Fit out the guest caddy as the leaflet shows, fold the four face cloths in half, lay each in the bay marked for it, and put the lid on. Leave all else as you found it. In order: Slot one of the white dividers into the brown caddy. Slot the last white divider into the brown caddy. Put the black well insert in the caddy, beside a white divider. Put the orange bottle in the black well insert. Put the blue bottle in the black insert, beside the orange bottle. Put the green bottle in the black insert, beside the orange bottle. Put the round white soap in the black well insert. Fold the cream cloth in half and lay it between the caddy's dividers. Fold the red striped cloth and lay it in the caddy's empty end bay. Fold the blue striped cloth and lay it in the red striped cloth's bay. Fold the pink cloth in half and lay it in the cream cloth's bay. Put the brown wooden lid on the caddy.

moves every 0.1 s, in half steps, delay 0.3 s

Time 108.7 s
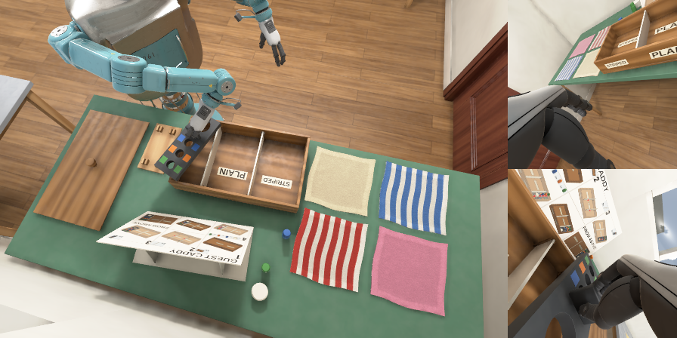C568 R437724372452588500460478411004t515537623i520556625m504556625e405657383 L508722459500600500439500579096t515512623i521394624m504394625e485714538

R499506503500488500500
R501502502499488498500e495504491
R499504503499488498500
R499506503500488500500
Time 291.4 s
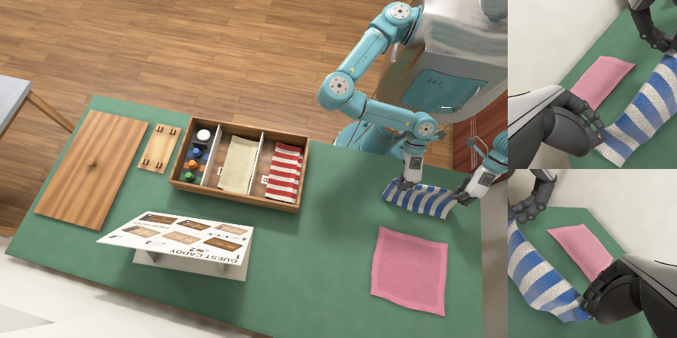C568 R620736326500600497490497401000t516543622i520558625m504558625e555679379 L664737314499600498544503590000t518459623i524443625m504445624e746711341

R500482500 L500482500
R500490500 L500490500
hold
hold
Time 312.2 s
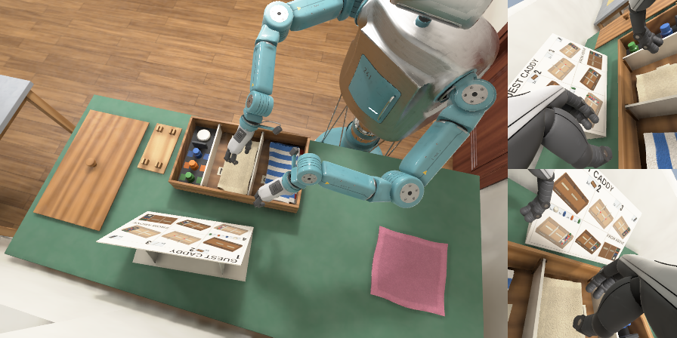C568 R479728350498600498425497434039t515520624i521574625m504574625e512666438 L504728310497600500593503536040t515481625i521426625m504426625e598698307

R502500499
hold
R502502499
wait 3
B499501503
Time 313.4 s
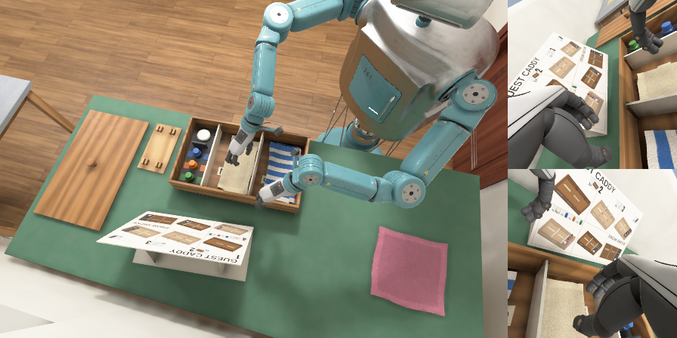C568 R481729347498600497426497433039t515520624i521574625m504574625e512666436 L505728308497600499593503538040t515481625i521426625m504426625e600698306

B487521564
B486523570
B486524574
B485525576
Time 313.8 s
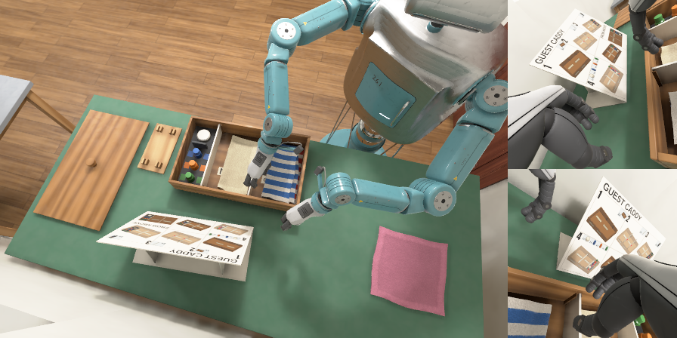C568 R499728324499600497436497424039t515520624i521574625m504574625e518666416 L528728289497600499587503550040t515481625i521426625m504426625e622698300

B485525577
B485524575
B486523571
R498500501500500500500 B487522566
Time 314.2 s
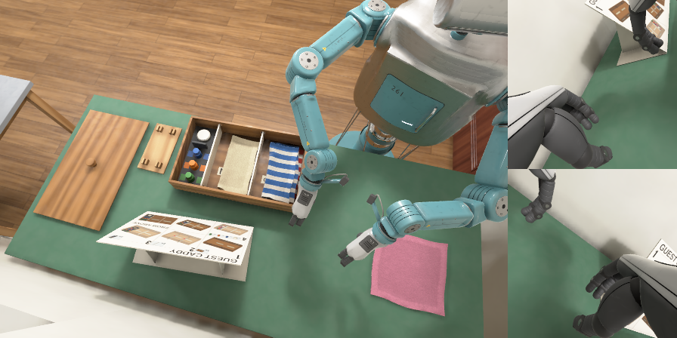C568 R534728293499600497454497411039t515520624i521574625m504574625e533666387 L571728265497600499574503567040t515481625i521426625m504426625e660698296

B489519558
B491516549
L498500501499500498500 B493513539
B495509527
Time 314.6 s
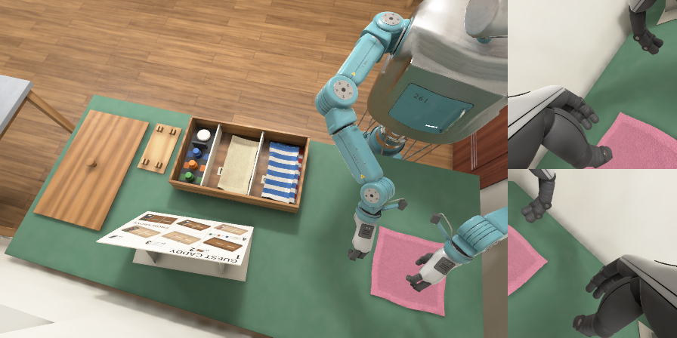C568 R575728270500600497474497403039t515520624i521574625m504574625e553666362 L617728251498600498557503582040t515481625i521426625m504426625e697698301

B497505515
hold
hold
hold
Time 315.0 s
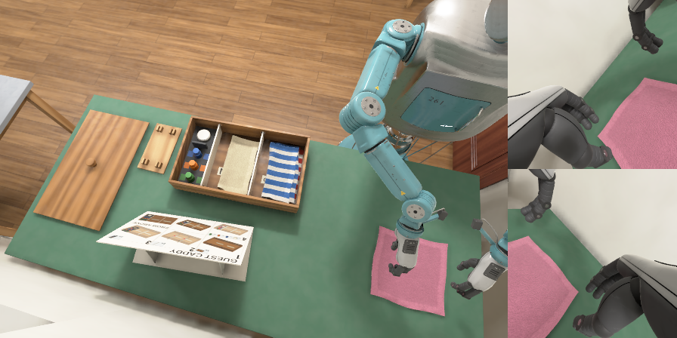C568 R600728262500600497486497401039t515520624i521574625m504574625e567666350 L644728248498600498547503588040t515481625i521426625m504426625e717698307

hold
hold
R500514500 L500514500
R502532499 L502532499
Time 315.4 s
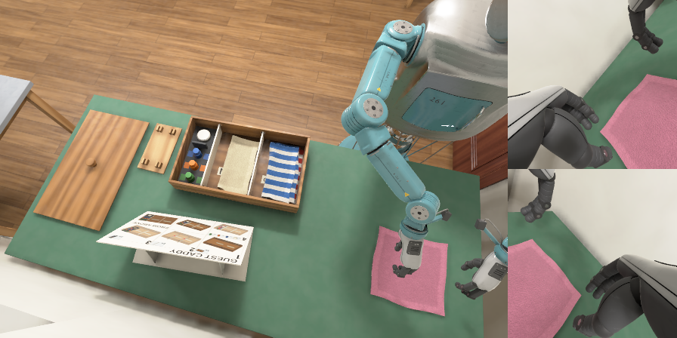C568 R601728261500600497487497401039t515520624i521574625m504574625e568666349 L645728248499600497546503589040t515481625i521426625m504426625e718698307

R504552500 L504552500
R506562499 L506562499
R507568500 L507568500
R507566500 L507568500
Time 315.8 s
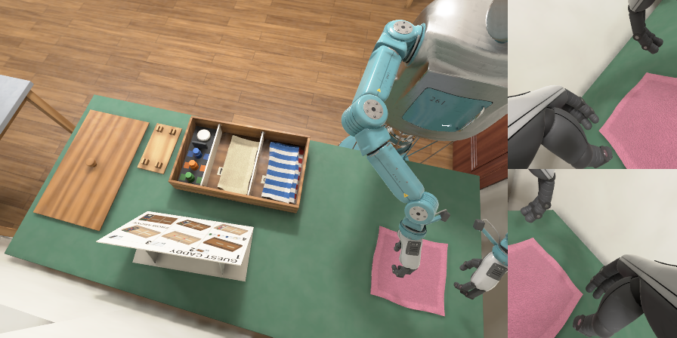C568 R602731261500600497487497401039t515520624i521574625m504574625e568668349 L645731248499600497546503589040t515481625i521426625m504426625e718699308

R504558500e516528495 L504560500
R502550499 L502552499500498500500
R502542499 L500544500
R500540500 L500538500
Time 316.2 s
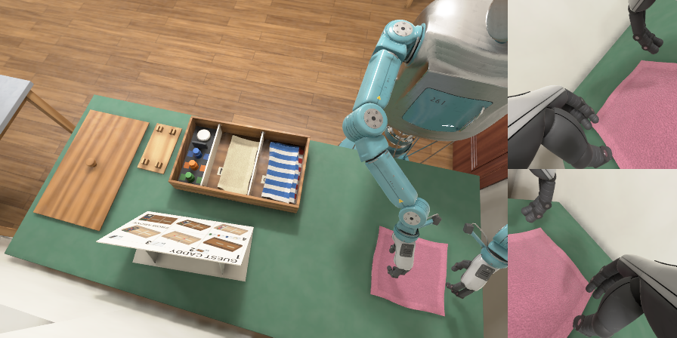C568 R603745261500600498487498401039t515520624i521574625m504574625e571676348 L647745248499600498546503589040t515481625i521426625m504426625e719705311

R500538500 L500536500
R500536500 L500536500
R500530500 L500530500
R500522500 L501522502
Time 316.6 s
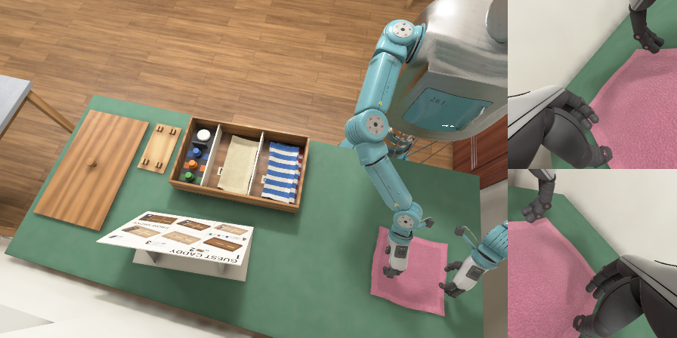C568 R603754261500600497487497401039t515520624i521574625m504574625e574681347 L647754247499600498545502589040t515481625i521426625m504426625e718709313

L500512500
R500504500 L500504500
hold
hold
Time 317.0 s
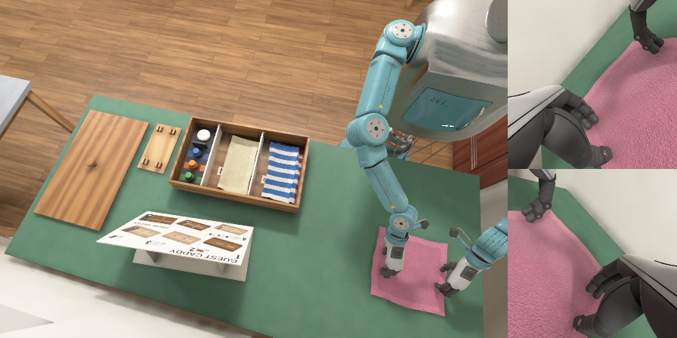C568 R603760261500600497487497401039t515520624i521574625m504574625e576685347 L647760248499600498545503589040t515481625i521426625m504426625e717711314

hold
hold
hold
R498498501
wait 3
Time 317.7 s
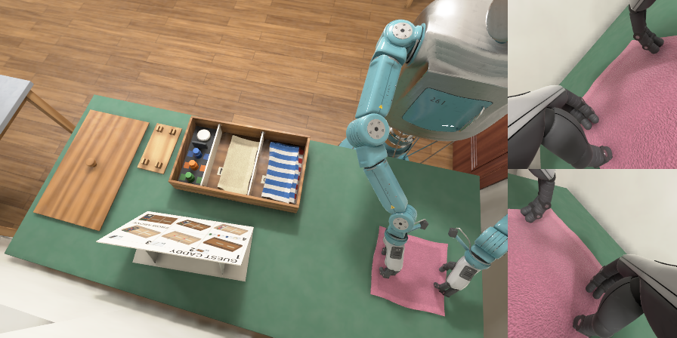C568 R603761261500600497487497401039t515520624i521574625m504574625e576685347 L647761248499600498545503589040t515481625i521426625m504426625e717711314

R499502498 L500502500
R499504498 L500504500
R500506500 L500506500
R501506502 L500506500
R500506500 L500506500
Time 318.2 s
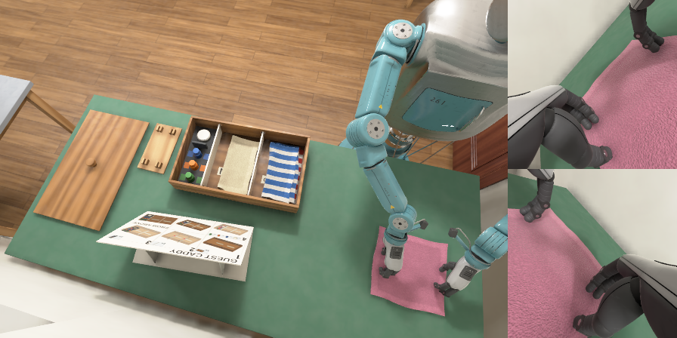C568 R603761261500600497487497401039t515520624i521574625m504574625e576685347 L647761248499600498545503589040t515481625i521426625m504426625e717711314

R500506500 L500506500
R500506500 L500508500
R500506500
Rt501499500
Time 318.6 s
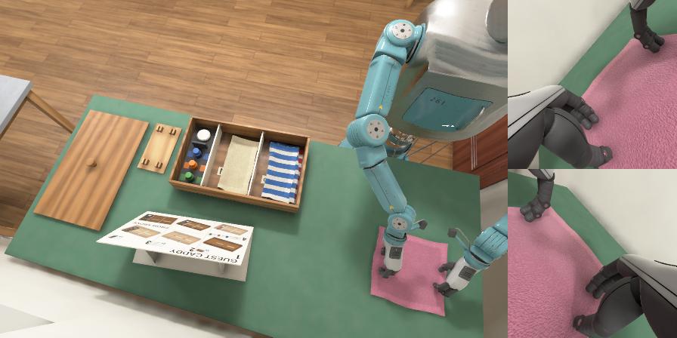C568 R603762261500600497487497401039t515520624i521574625m504574625e576686347 L647762247499600498545503589040t515481625i521426625m504426625e717711315

R500506500
Rt501503500i500498500m500499500 Lt500497500i500502500m500501500
Rt501508499i500495499m500498499 Lt500491498i500505499m500503499
Rt501514498i500491499m500496499 Lt501485497i500509498m500505499
Rt501515497i499491498m500495499 Lt501484497i500508498m500505499
Rt502521495i499489498m500493499 L499506498t502481496i499511498m500507499
Rm500494499 Lt501486496
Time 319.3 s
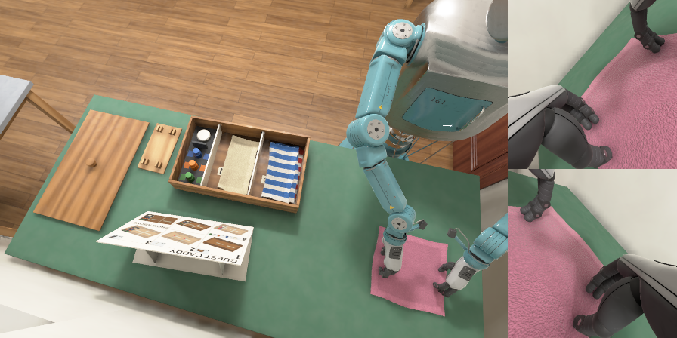C568 R603762261500600497487497401038t515520624i521573625m504574625e576686347 L647762248499600498545503589038t515480624i521427625m504426625e717711315

R499504498t501507499i500496500 L500506500t500494498i500505499m500505499
R500504500t500498501i500500501m500498500 L501506502t499501501i500501501m500504500
R500504500t499494503i500502501m500498501 Lt499506503i500498501m500503500
R500506500t499494502 L501506502t499507503i500497502m500502501
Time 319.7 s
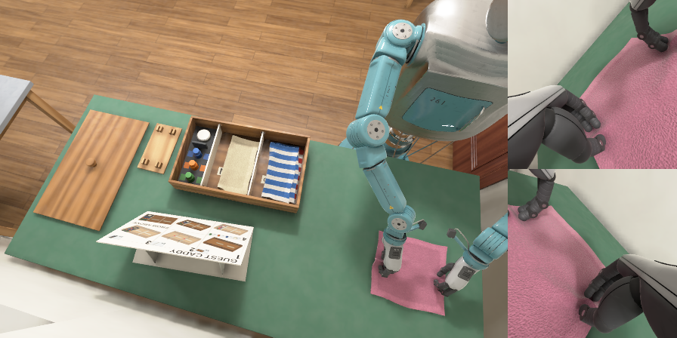C568 R603763261500600497487497401011t516538621i520561623m504568624e576687347 L647763247499600497545503589011t516461621i521439623m504432624e717711315

Rt499494502 L501508502m500503500
Ri501503501 Lt500505502
Rt499494502
Lt500505501m500502500
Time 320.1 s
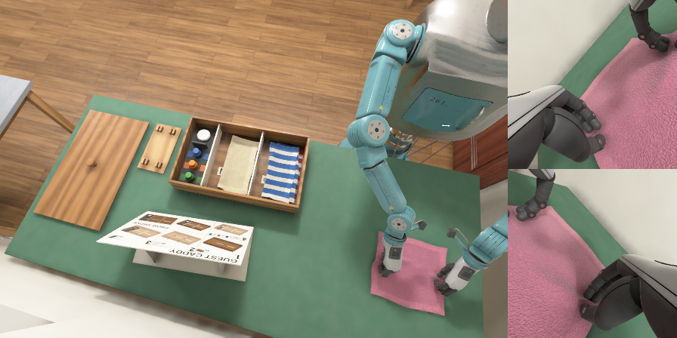C568 R603763261500600497487497401011t516537622i520561624m504566625e577687347 L647763247498600497545504589013t516464622i521439624m504433625e717711315

Rt499494502i500503501 Li500497501
Rt499492502i500505501m500501501 Lt500507501i500496501m500501500
Rt499490502i500506501m500503501 Lt500509502i501494501m500499500
Rt499489502i500506501 Li501494501
Rt499488502i500506501 Lt499509502i501493501m500498501
Rt500488502i500506501m500503501 Lt499510502i500494501m500499501
R501506502t500487502m500504501 Lt499511502i500494501m500499501
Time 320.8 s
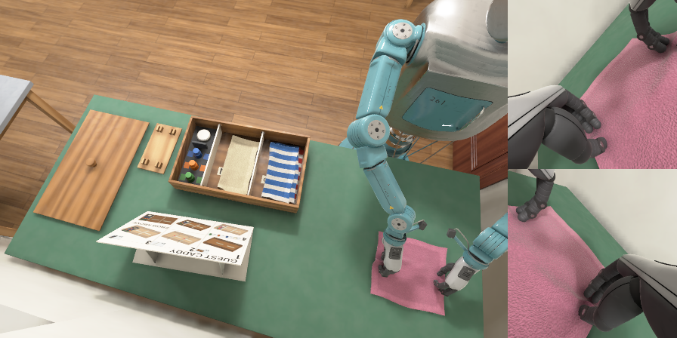C568 R603763261500600497487497401016t515534623i521564625m504566625e577687347 L647763247498600497545504589018t516468623i521437625m504433625e717711315

Rt500487502i501505501 Lt499512501m500498500
Rt500489502i501502501m500502501 Lt499509501i500498500m500501500
Rt500499501i500499500m500499500 L502508503t500509501
Rt500506499i500495499m500497499 Lt500501501i500502500
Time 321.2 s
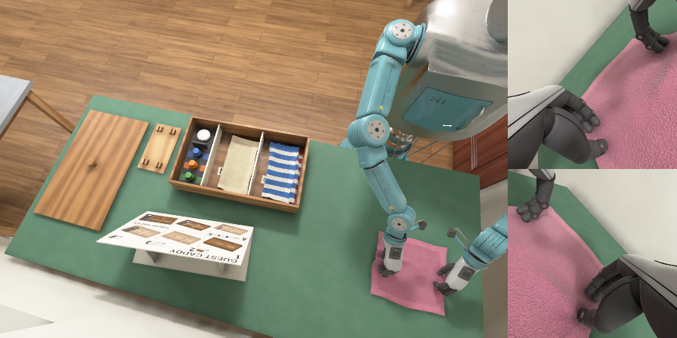C568 R603762261500600497487497401023t515530623i521568625m504567625e577687347 L647762247498600497545504589022t515470624i521432625m504433625e717711315

Rt501512498i499492498m500496499 Lt501493499i500506499m500502499
Rt501511497m500496499 Lt501487497i500510498m500504499
R498506501t501508498 Lt501486496i500510497m500505498
Rt501511497i500494499m500495499 Lt502483494i499511496m500506498
Rt501507498m500496499 Lt501489497i499508498
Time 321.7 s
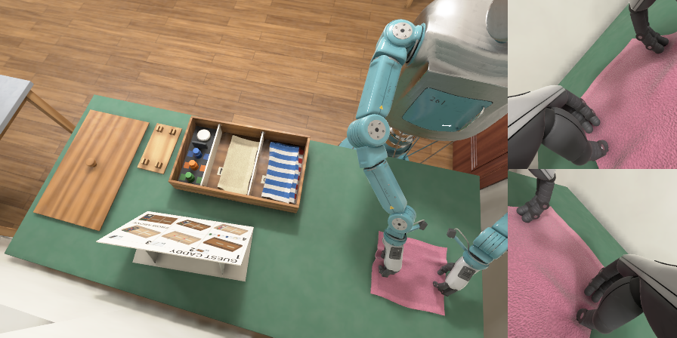C568 R603762261500600497487497401021t515530624i521566625m504566625e577687347 L647762247498600497545503589023t515471624i521432625m504433625e717711315

R498504501501500502500t501513495i500491497m500494498 L501506502t502486494i499510496m501507498
Rt501513495i500491497m500493498 Lt502487495i500511497
R500506500t501509497i500493498m500495499 L503508501m500505499
Rt500507498i500494499 Lt501491497i500509498
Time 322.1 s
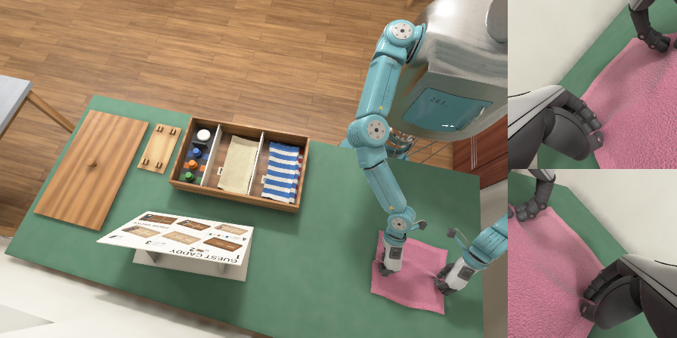C568 R603763261500600497487497401006t516541621i521560624m504563624e577687347 L647763247499600497545503589004t516458620i521441623m504437623e717712315

R500506500t500504499i500496499 L501508502t500493498i499507498m500503500
Rt499501500i500497499m500499500 Lt500497500i499505499
Rt500502500 L501510502t500496499
hold
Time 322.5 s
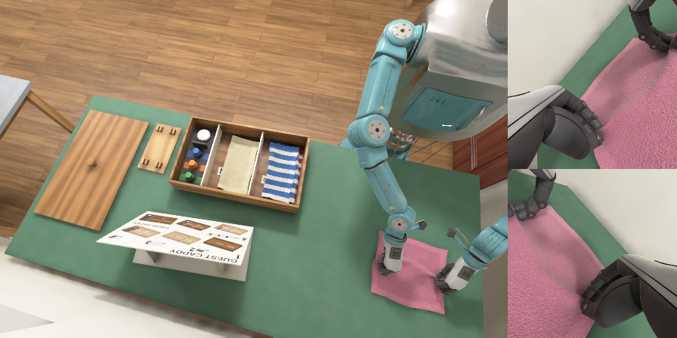C568 R603763261499600497487497401002t517542621i521559624m504559623e577687347 L647763247498600497545503589002t516458621i521441624m504440624e717712315

Rt500509497i500492498m500496499 Lt501488495i500511496m500505498
Rt502518492i499486495m501493498 Lt502481491i500515494m500508497
Rt502520491i499485494 L503508501i499516494
Ri499485494m501493498 Lt502481491
Rt502521490m500494497 L501510502t502480491
Ri499484493m500493497 Li500516493m501508497
R500506500t502521490
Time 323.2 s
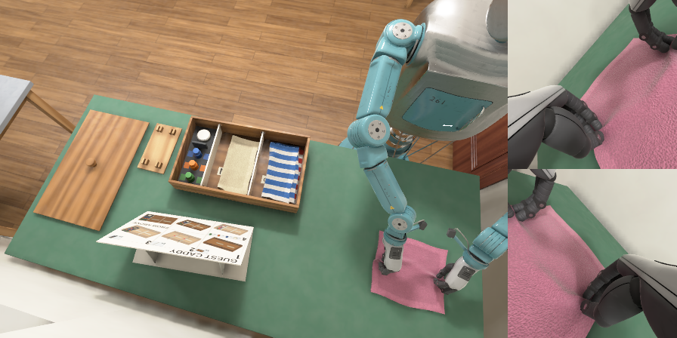C568 R603763261499600497487497401001t517542622i521558624m505557624e577687347 L647763247498600497545504589001t516458621i521442624m504441624e717712315

L503508501t503479490i500517493
Ri500483493
hold
hold
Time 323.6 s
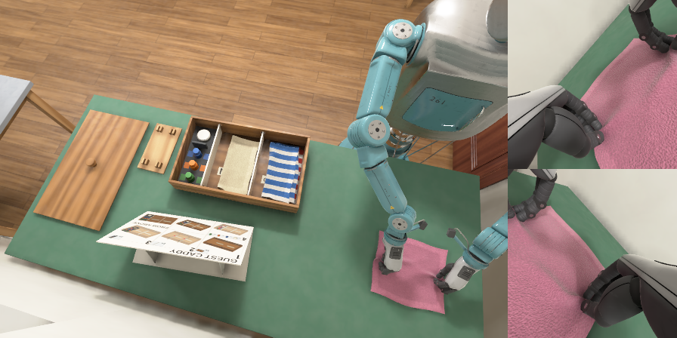C568 R603763261499600497487497401000t516542622i520559624m504556624e577687347 L647763247498600497545504589001t516457622i521442624m505442624e717712315

hold
R500502500 L503506501
R500500500 L503504501
R500496500m500493497 L501498502
R500490500 L501494502
R499484498 L500488500
R499482498t502522490 L500482500m500508497
